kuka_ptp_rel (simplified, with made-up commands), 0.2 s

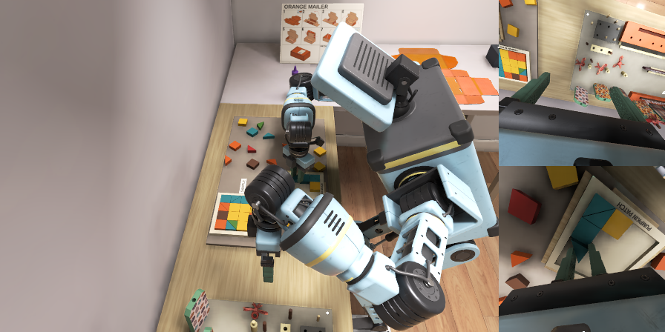R joints 108 26 -83 121 81 -96 49, 388 -60 851, 0 1 -100, -71 71 0, 24. L joints 160 66 -100 93 108 -116 30, 451 435 1124, 0 0 -100, 0 100 0, 110. Torso joints 359. Base. Camera 418 873 1831, 11 -70 -70, -99 -11 -4

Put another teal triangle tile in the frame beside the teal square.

R: PTP_REL {A1 -0.20, A2 0.13, A3 -0.14, A4 0.29, A5 -0.25, A6 0.08, A7 0.15}
R: GRIP(15.1)
